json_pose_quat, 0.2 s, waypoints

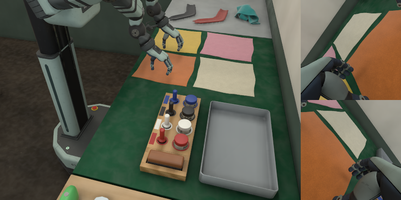R 473 -82 48, 0 0 -100, 100 -2 0, 60, tips 13 4 105, 17 76 106, 3 76 105, -11 76 102. L 477 114 49, 0 0 -100, -100 1 0, 59, tips 13 -4 105, 18 -75 105, 3 -76 105, -10 -76 102. Base. Camera 700 -980 681, -22 72 -66, 96 29 -1
{"right": {"position": [0.473, -0.082, 0.048], "rotation": [0.001, 0.713, 0.701, -0.001], "gripper": 0.060, "thumb": [0.013, 0.004, 0.105], "index": [0.017, 0.076, 0.106], "middle": [0.003, 0.076, 0.105], "ring": [-0.011, 0.076, 0.102]}, "left": {"position": [0.477, 0.114, 0.049], "rotation": [0.002, 0.704, -0.710, -0.001], "gripper": 0.059, "thumb": [0.013, -0.004, 0.105], "index": [0.018, -0.075, 0.105], "middle": [0.003, -0.076, 0.105], "ring": [-0.010, -0.076, 0.102]}, "base": [0.000, 0.000, 0.000]}

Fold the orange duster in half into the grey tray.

{"right": {"position": [0.473, -0.081, 0.031], "rotation": [0.001, 0.712, 0.703, 0.000], "thumb": [0.013, 0.003, 0.105], "middle": [0.003, 0.075, 0.105]}, "left": {"position": [0.477, 0.114, 0.031], "rotation": [0.002, 0.704, -0.710, 0.000], "gripper": 0.060, "thumb": [0.013, -0.003, 0.105], "index": [0.018, -0.076, 0.105], "middle": [0.003, -0.075, 0.105]}}
